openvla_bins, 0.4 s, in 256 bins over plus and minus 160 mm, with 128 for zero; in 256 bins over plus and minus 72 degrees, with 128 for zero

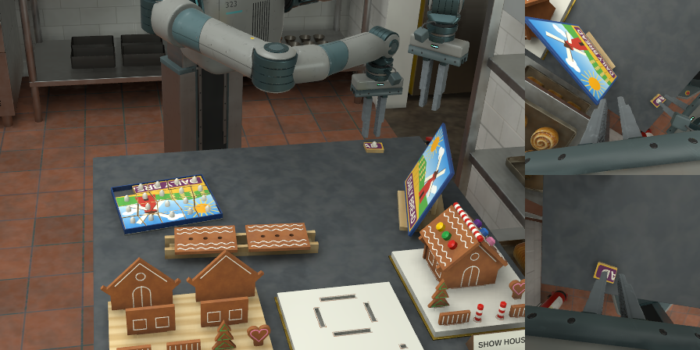R 296 -118 2110, -4 85 52, -98 8 -20, 22. L 402 -174 1865, -3 85 52, -81 -33 48, 22. Base. Camera 1048, 3 -85 -52

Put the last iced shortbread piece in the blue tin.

133 130 133 127 128 128 44 128 128 128 128 128 128 44 128 128 128
